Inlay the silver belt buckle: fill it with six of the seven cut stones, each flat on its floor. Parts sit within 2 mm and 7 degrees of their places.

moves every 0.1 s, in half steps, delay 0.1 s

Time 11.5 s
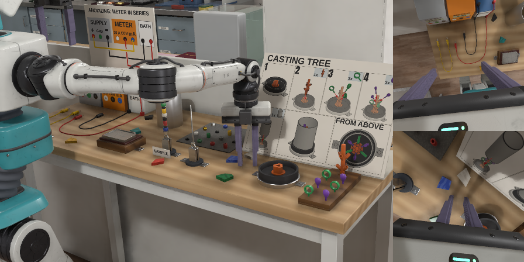C520 R526659614500600500599500487018e473582562 L378588728500600500581500441128e310552738

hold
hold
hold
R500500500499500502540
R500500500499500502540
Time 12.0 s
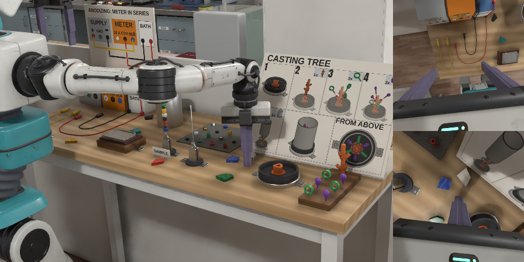C520 R526659614500600500599500487000e472582562 L378588728500600500581500441128e310552738

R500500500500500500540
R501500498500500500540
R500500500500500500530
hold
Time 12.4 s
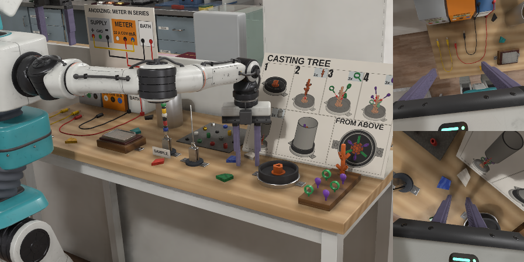C520 R526659614499600499599500487050e473582563 L378588728500600500581500441128e310552738

hold
hold
R501496498
R500486500
R500476500
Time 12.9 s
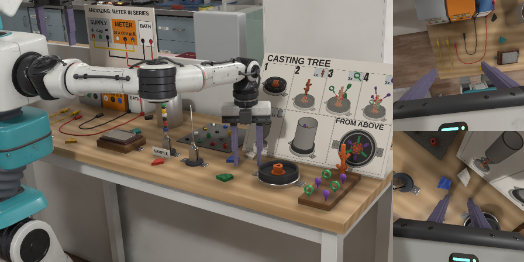C520 R526658614499600499599500487051e473582563 L378588728500600500581500441128e310552738

R500474500
R500478500
R500486500
hold
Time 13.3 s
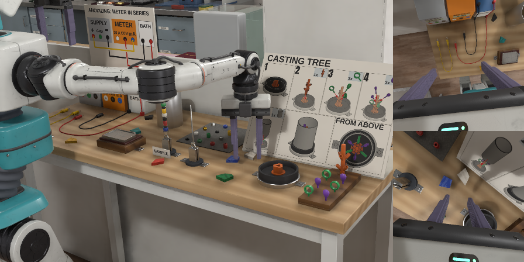C520 R526653614500600499599500487051e472581562 L378588728500600500581500441128e310552738

R500498500
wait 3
R500492500
R500482503500502500500
R504474517500508500500
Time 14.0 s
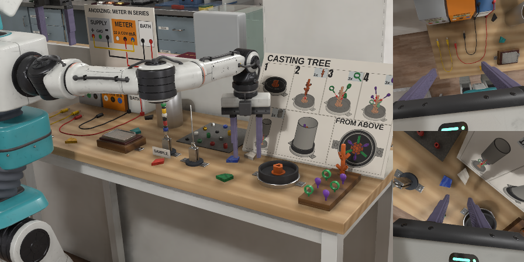C520 R526652614500600499599500487051e472581562 L378588728500600500581500441128e310552738

R505470534500514500500e511478528
R508480552500526500500e516470543
R510494562500534500500
R510512556500530500500
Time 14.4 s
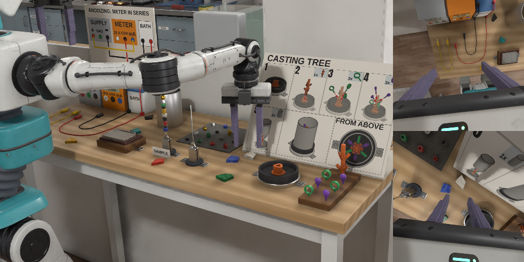C520 R527647621500600500597500475051e475577568 L378588728500600500581500441128e310551738

R508524543500520500500
R503524524501510498500
R501520508
R500514500
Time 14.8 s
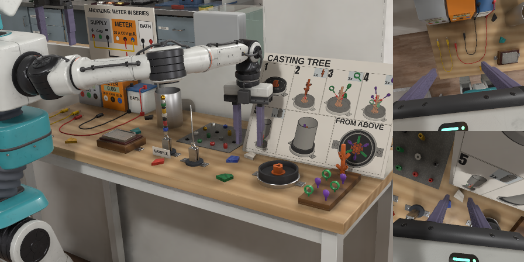C520 R528651631500600499592500460051e478575576 L378588728500600500581500441128e310552738

R501508498500500500500
hold
hold
R500500500
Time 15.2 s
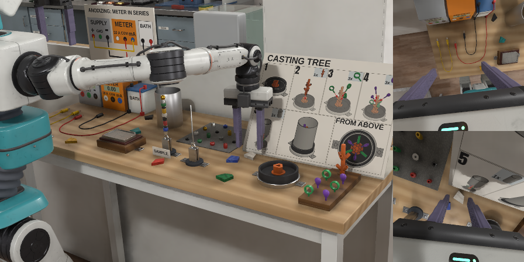C520 R528653631500600500591500460051e478576576 L378588728500600500581500441128e310552738

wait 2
R500510500
R500522500
R500526500
R500524500500498500488
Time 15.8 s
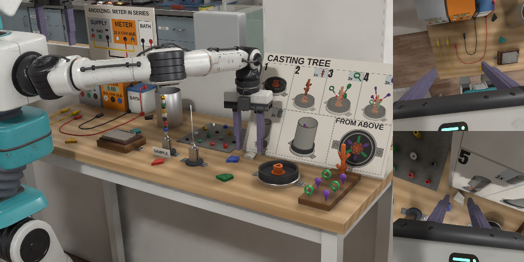C520 R528656631500600500591500460051e478576577 L378588728500600500581500441128e310552738

R500516500
R500508500
R500504500
hold
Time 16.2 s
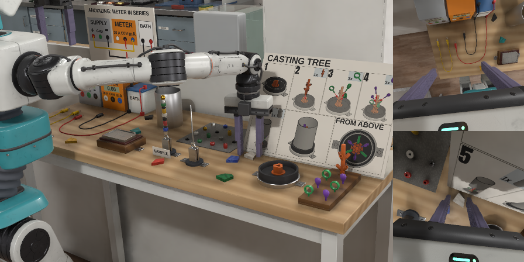C520 R529659631500600499592500460039e478577577 L378588728500600500581500441128e310552738

R500500500
R500500500500500500461
hold
hold
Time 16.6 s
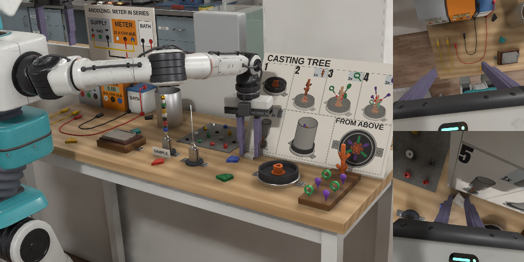C520 R529659630500600500592500460033e478577577 L378588728500600500581500441128e310552738

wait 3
R500488500
R494476500
R476464503
R454460505500504500500
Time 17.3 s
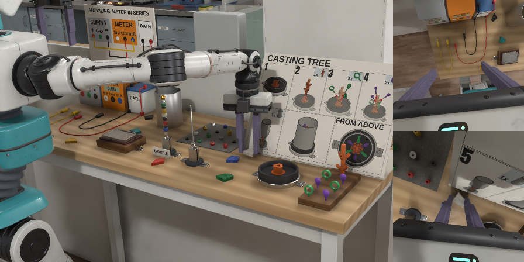C520 R527655631500600500592500460033e478577576 L378588728500600500581500441128e310552738

R429464513500512500500
R412472520500520503500
R407476531500526503500
R408480540500530503500e498490499
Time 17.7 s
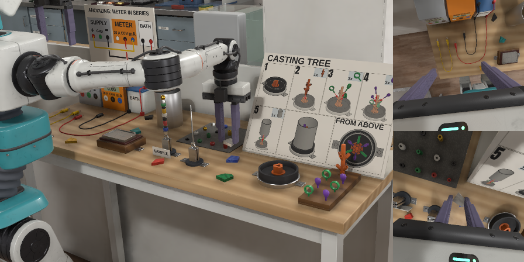C520 R511648634500600500587500451033e475577569 L378588728500600500581500441128e310552738

R413482549499534502500e504480517
R418482556499538502500
R420482560500540503500
R423482563502542501500
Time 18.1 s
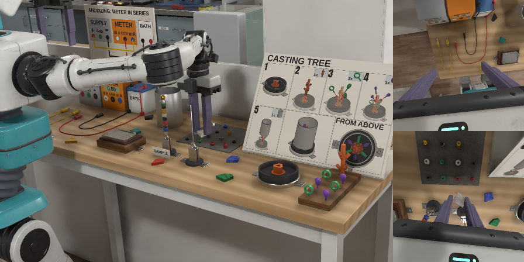C520 R493644645501600499571499429033e476574572 L378588728500600500581500441128e310552738

R423484563502542501500
R421486561502544501500e506466558
R420488560502544501500
R418490556502544501500
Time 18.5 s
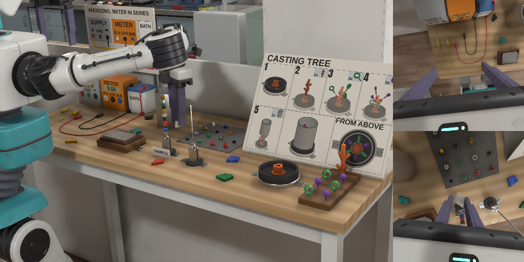C520 R476640659501600499544499410033e478568583 L378588728500600500581500441128e310551738

R414496548500542503500
R411500542500540503500e495474561
R408506537502538501500e491470560
R405508532502538501500e489476562
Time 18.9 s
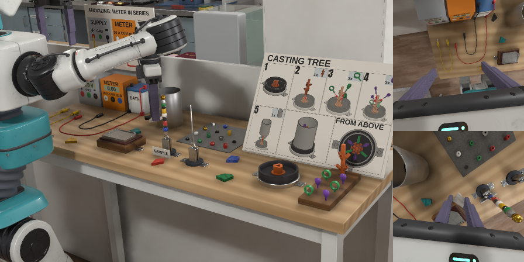C520 R457640670500600499515499401033e478562597 L378588728500600500581500441128e310551738

R403512525502534501500
R405518519500530500500
R416520512500524500500
R430520508502516501500
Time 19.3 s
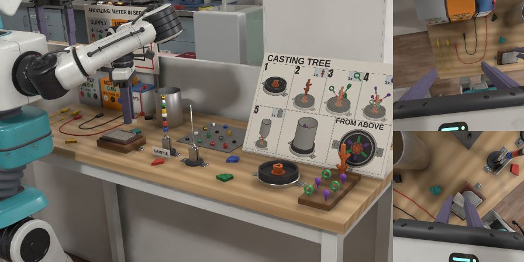C520 R436643675501600499490499400033e475557612 L378588728500600500581500441128e310551738

R452520504500508503500
R475518502
R492512501
R497506500502500501500
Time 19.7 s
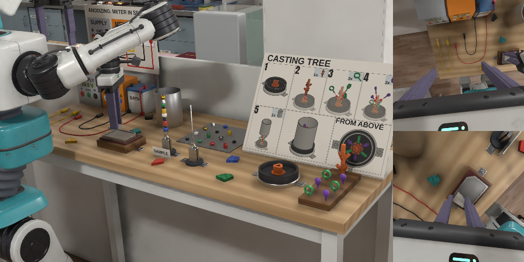C520 R427647676500600499485499401033e472557620 L378588728500600500581500441128e310551738

R500502500
hold
R501502498
Re496494502
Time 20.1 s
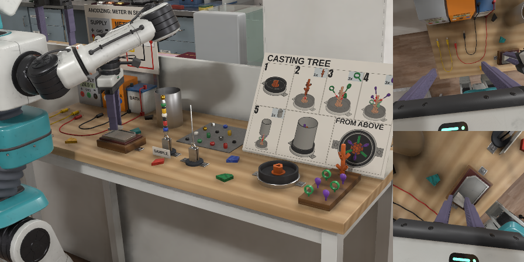C520 R427648676499600500485500401033e473558620 L378588728500600500581500441128e310551738

R500500500
hold
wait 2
R502502501
R502504501
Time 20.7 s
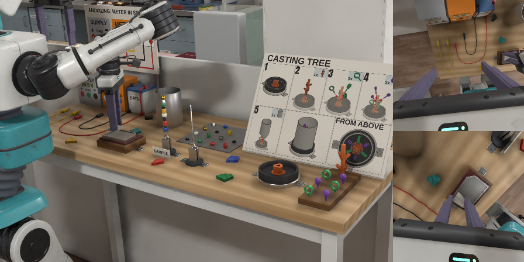C520 R427648676499600500485500401033e472557620 L378588728500600500581500441128e310551738

R500508500
R500510500
R499508502
R500506503500502500500
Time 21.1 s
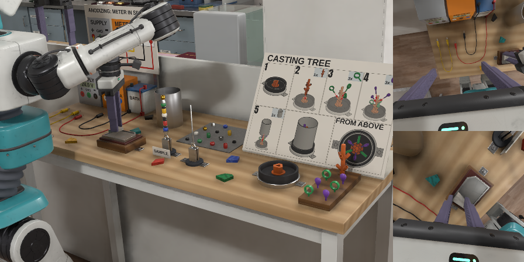C520 R427649676499600500485500401033e472558621 L378588728500600500581500441128e310551738

R500504503
hold
R500502503
hold
hold
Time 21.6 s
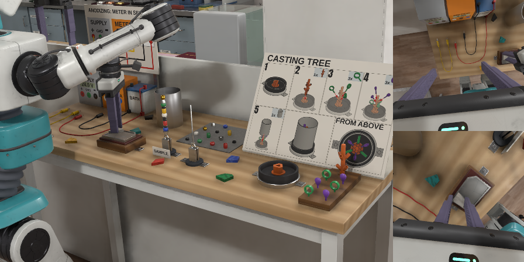C520 R427650676499600499484499401033e472558621 L378588728500600500581500441128e310551738

hold
R500500503501500498510
R500500503501500498506
hold
hold
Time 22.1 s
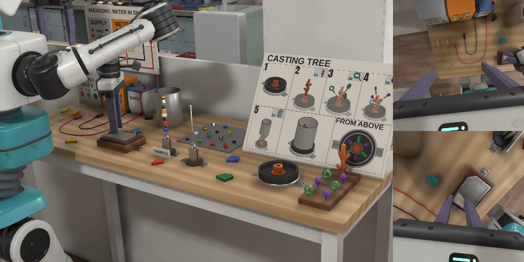C520 R427650676500600499485499401033e472558622 L378588728500600500581500441128e310551738

hold
hold
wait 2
R501490498
R507478498500498500510
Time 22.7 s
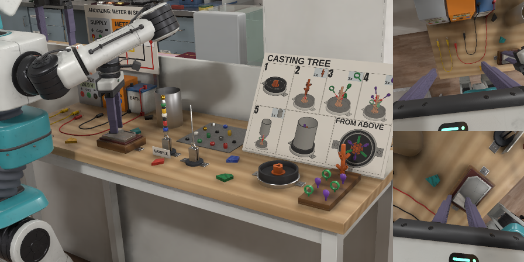C520 R427650676500600500484500401039e472558622 L378588728500600500581500441128e310551738

R529472493500494500500
R557474488500488500500
R580478484500480500500
R592482479499474502500
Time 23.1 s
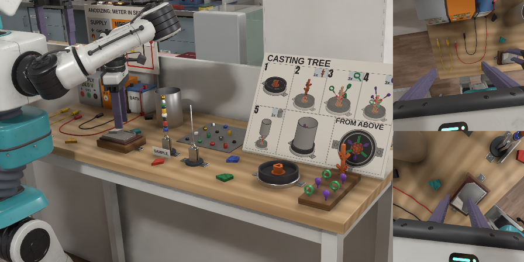C520 R434645675500600500489500401049e474558615 L378588728500600500581500441128e310551738

R597486475500470500500e513516432
R597488473498466499500e510514433
R595492468498462499500e508518438
R595496463498460499500e505522439
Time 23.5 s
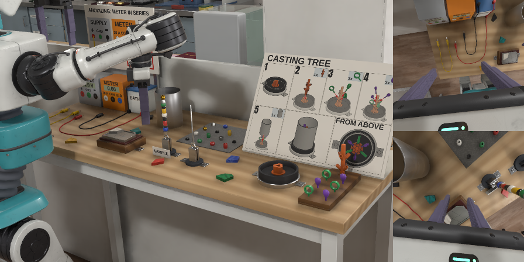C520 R454642670499600500512500401049e478562599 L378588728500600500581500441128e310552738

R592500457500460497500e502524439
R587504453500458497500e500524442
R584506448498458499500e497522445
R582508444498458499500
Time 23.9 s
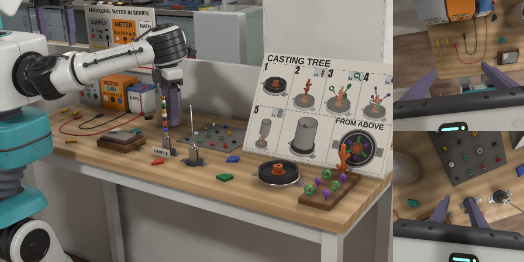C520 R474641660499600500541500409049e478567585 L378588728500600500581500441128e310552738

R580510440501458498500
R577512437501460498500
R576514436498462499500
R576516433498464499500
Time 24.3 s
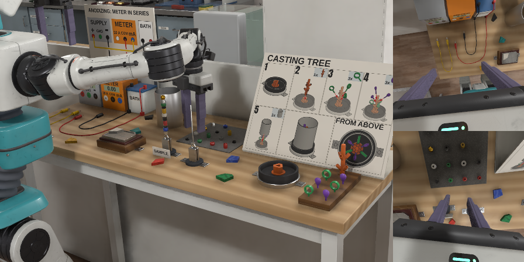C520 R492644647499600501567501426049e476573573 L378588728500600500581500441128e310552738

R574518432498466499500
R571520432500470497500
R561520441500476497500
R550520451498484499500
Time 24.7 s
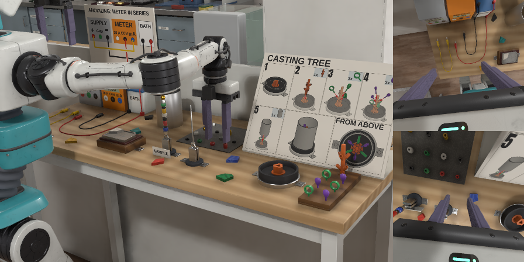C520 R508648632499600500584501445049e474579565 L378588728500600500581500441128e310552738

R534518466498492499500
R518514482
R508510494
R503508500
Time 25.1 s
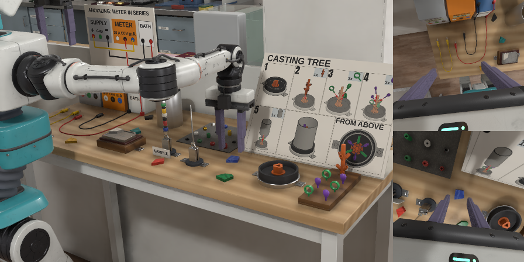C520 R516651624499600500588501452049e473580563 L378588728500600500581500441128e310552738

hold
hold
R500500500
hold
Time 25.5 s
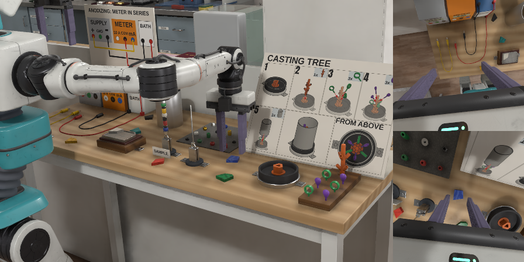C520 R516653624500600500588500452049e473581563 L378588728500600500581500441128e310552738

hold
R500510500
R498522499
R498528499
R500524500500500500488
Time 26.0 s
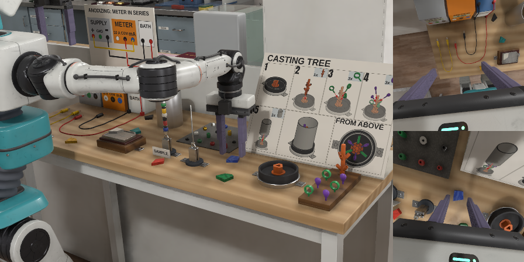C520 R516656624500600500588500452049e473581563 L378588728500600500581500441128e310552738

R500516500
R500510500
hold
hold
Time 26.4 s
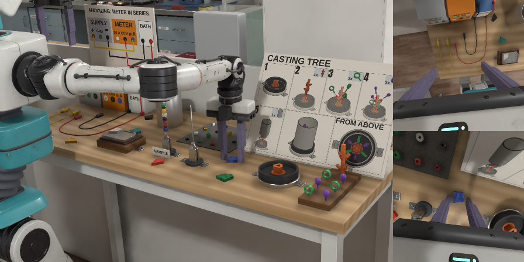C520 R516659624500600500588500452037e473581563 L378588728500600500581500441128e310552738

R500500500500500500463
hold
hold
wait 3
R500488500
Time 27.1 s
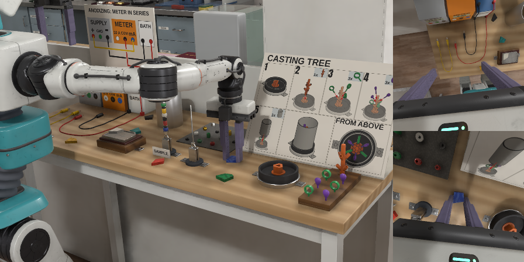C520 R516659624500600500588500452030e473581563 L378588728500600500581500441128e310552738

R497474503500496500500
R493458515500484500500
R485446527500470500500
R471448546500454500500e507476522
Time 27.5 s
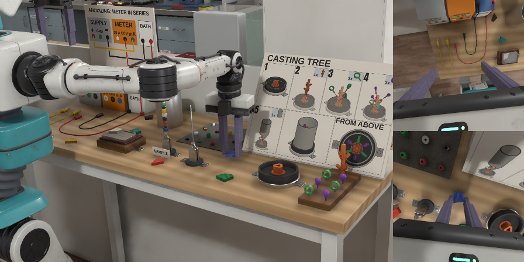C520 R515654625500600500590500456030e473581563 L378588728500600500581500441128e310552738

R461458561499442502500
R456470567499434502500
R453480565502430501500
R451484561502428501500
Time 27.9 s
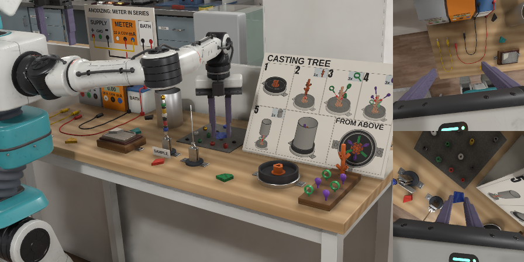C520 R508644637500600499600500497030e475576570 L378588728500600500581500441128e310551738

R450486555502428501500
R449488551502428501500
R445488545500426500500e505484531
R444488541500426500500e504480529
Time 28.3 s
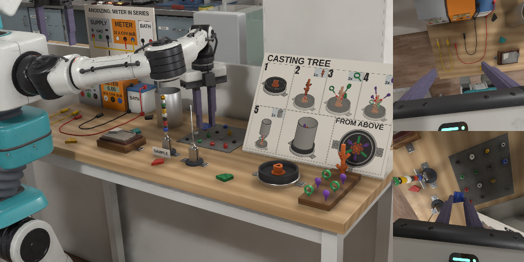C520 R497641650500600500587501550030e477573577 L378588728500600500581500441128e310551738

R441488539502426501500e502482525
R439492535502426501500
R438494529502424501500
R435494524502424501500
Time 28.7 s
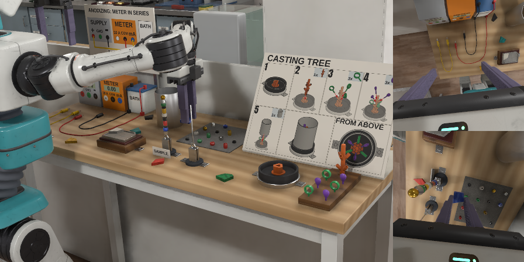C520 R484639658500600500546500589030e478569584 L378588728500600500581500441128e310552738

R431496520500426500500
R427500514500428500500e500488521
R426504510499428502500
R424508506500428503500
